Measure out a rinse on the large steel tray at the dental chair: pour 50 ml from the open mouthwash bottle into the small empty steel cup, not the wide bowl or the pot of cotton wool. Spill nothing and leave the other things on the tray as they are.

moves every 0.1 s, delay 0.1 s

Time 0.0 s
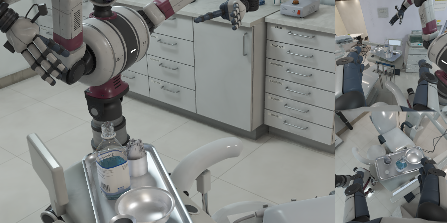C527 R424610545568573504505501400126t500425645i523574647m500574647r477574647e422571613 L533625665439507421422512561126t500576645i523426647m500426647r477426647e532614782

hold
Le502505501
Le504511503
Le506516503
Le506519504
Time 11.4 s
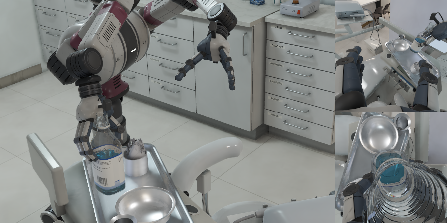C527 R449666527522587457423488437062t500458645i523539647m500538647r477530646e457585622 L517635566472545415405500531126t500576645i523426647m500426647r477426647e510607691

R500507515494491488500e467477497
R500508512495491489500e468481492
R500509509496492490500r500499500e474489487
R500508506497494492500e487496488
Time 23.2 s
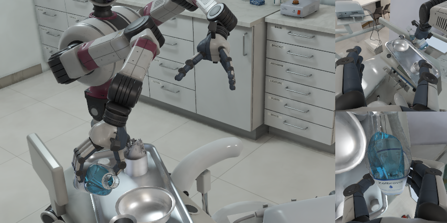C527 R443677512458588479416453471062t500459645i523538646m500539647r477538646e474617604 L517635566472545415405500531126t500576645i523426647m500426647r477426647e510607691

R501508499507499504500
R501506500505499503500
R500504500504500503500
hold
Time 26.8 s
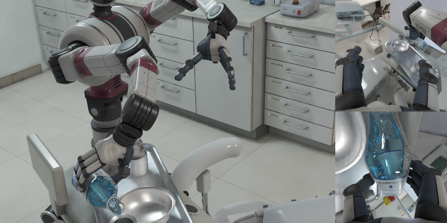C527 R443680511445583501424450458061t500459645i523538647m500538647r477538647e469626590 L517635566472545415405500531126t500576645i523426647m500426647r477426647e510607691

hold
hold
hold
hold
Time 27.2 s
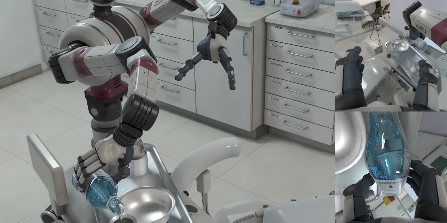C527 R443680511445583501424450458061t500459645i523538647m500538647r477538647e469626590 L517635566472545415405500531126t500576645i523426647m500426647r477426647e510607691

hold
hold
hold
hold
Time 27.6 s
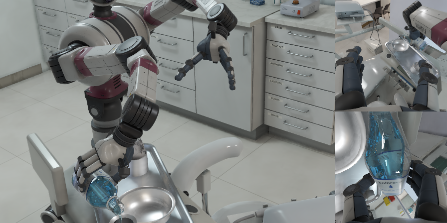C527 R443680511445583501424450458061t500459645i523538647m500538647r477538647e469626590 L517635566472545415405500531126t500576645i523426647m500426647r477426647e510607691

hold
hold
hold
hold
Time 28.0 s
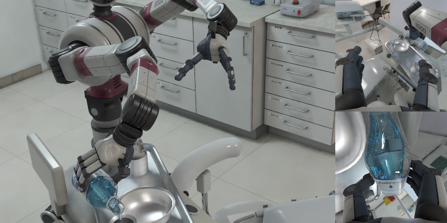C527 R443680511445583501424450458061t500459645i523538647m500538647r477538647e469626590 L517635566472545415405500531126t500576645i523426647m500426647r477426647e510607691

hold
hold
hold
hold
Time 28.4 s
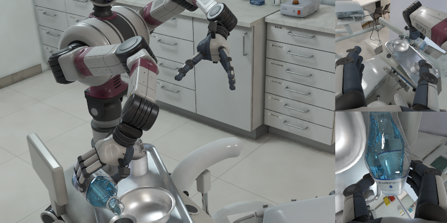C527 R443680511445583501424450458061t500459645i523538647m500538647r477538647e469626590 L517635566472545415405500531126t500576645i523426647m500426647r477426647e510607691

hold
hold
hold
hold
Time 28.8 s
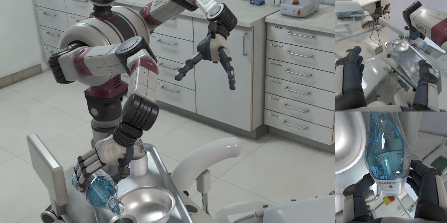C527 R443680511445583501424450458061t500459645i523538647m500538647r477538647e469626590 L517635566472545415405500531126t500576645i523426647m500426647r477426647e510607691

hold
hold
R500501501498500499500
R500502501495500497500
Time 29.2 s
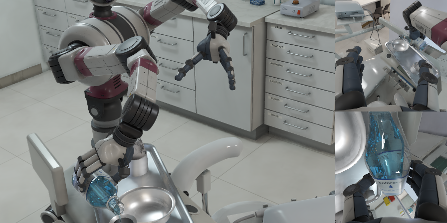C527 R443680511445583501424450458061t500459645i523538647m500538647r477538647e469626590 L517635566472545415405500531126t500576645i523426647m500426647r477426647e510607691

R499501502492500495500
R498499503490500494500
R499496503491500494500
R500495502493500495500e506494514
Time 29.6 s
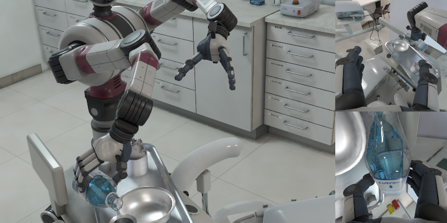C527 R443681512451587490420451464061t500459645i523538646m500538647r477538647e472622597 L517635566472545415405500531126t500576645i523426647m500426647r477426647e510607691

Re504500506
hold
hold
hold
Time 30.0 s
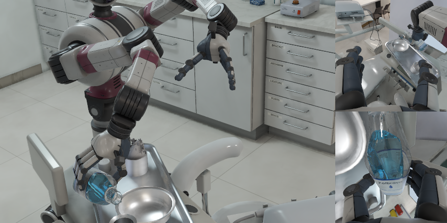C527 R443680512453588487419452466061t500459645i523538646m500538647r477538647e474622599 L517635566472545415405500531126t500576645i523426647m500426647r477426647e510607691

hold
hold
hold
hold
